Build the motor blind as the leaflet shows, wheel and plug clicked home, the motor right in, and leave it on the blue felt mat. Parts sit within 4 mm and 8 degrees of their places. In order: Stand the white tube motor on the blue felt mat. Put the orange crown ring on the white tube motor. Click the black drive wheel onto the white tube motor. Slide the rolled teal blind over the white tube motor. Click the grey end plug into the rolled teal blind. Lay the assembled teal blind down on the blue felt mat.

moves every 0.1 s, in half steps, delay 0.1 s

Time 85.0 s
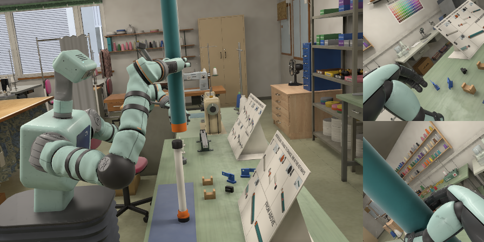C512 R492515552494500600600500506044t512509604i517565605m503566605e452572466 L490590657514594468411526536050t513493605i518429606m504430605e417609697

B496470500
B497478500
B498487500
B500494500
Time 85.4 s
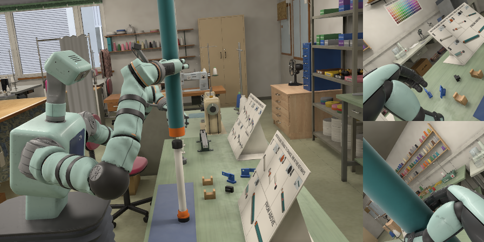C512 R490515540494500600600500506044t512509604i517565605m503566605e451572452 L488590644514594469411526536050t513493605i518429606m504430605e415609683

hold
hold
hold
hold
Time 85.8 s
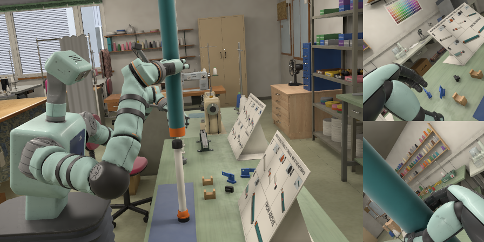C512 R491515541494500600600500506044t512509604i517565605m503566605e451572451 L489590645514594468410526536050t513493605i518429606m504430605e415609682

hold
hold
hold
hold
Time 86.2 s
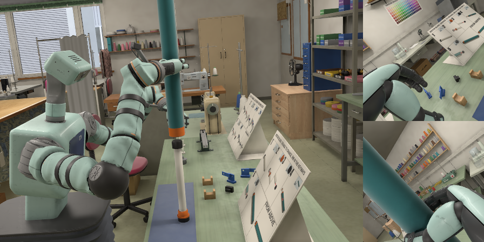C512 R490515540494500600600500506044t512509604i517565605m503566605e451572451 L488590644514594468411526536050t513493605i518429606m504430605e415609682

hold
hold
L500496492498500500500
L508494476492500502500
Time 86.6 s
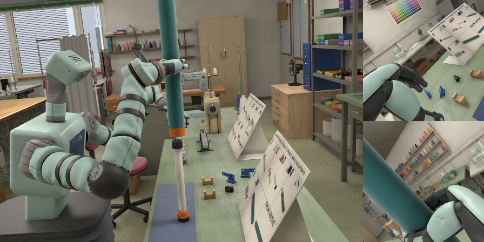C512 R490515540494500600600500506044t512509604i517565605m503566605e451572451 L489590644514594468411526536050t513493605i518429606m504430605e415609682

L520492454484498504500e520494496
L532490430476496504500e528488494
L541490406468496506500e536488490
L543488386462498508500e544484486
